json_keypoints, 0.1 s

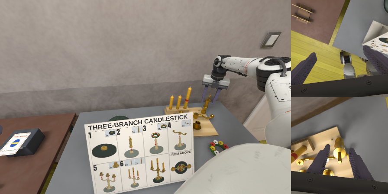R 367 -733 113, -1 0 -100, -89 -46 1, 51. L 470 170 384, 0 0 -100, 0 -100 0, 128. Base. Head -38 37. Camera 139 -53 595, 63 -49 -60, -61 -79 0
{"right": {"points": [367.9, -732.5, 233.1, 398.9, -716.3, 112.9, 335.3, -748.9, 113.3]}, "left": {"points": [469.9, 170.1, 503.7, 470.0, 96.0, 383.8, 470.0, 244.0, 383.7]}, "base": [0.0, 0.0, 0.000], "head": [-0.661, 0.644]}

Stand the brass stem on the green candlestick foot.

{"right": {"points": [368.0, -732.8, 204.0, 399.5, -716.8, 83.9, 335.9, -749.5, 84.2]}, "left": {"points": [469.9, 170.1, 503.7, 470.0, 96.1, 383.8, 470.0, 244.1, 383.7]}, "base": [-0.3, 0.0, 0.000], "head": [-0.658, 0.644]}
